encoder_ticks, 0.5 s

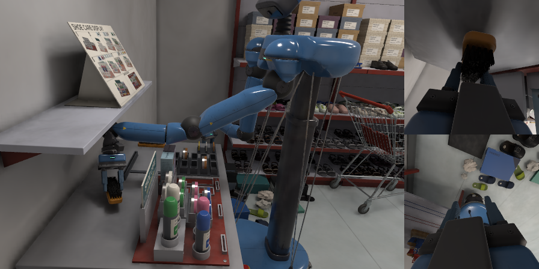R joints 52 -2 101 1 -99 0, 295 -484 687, 1 0 -100, -79 -62 -1, 59. L joints 4 54 40 -37 -101 -71, 672 384 879, -18 58 -79, -90 -43 -11, 45. Torso joints 597. Base. Camera 381 1239 1421, -2 -94 -35, -100 0 5
2637,2024,3199,2055,922,2051,59,2088,2659,2497,1628,900,1244,45,597,0,0,2048

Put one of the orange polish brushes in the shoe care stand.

2637,2024,3200,2055,922,2051,59,2145,2696,2449,1713,797,1639,36,597,0,0,2048
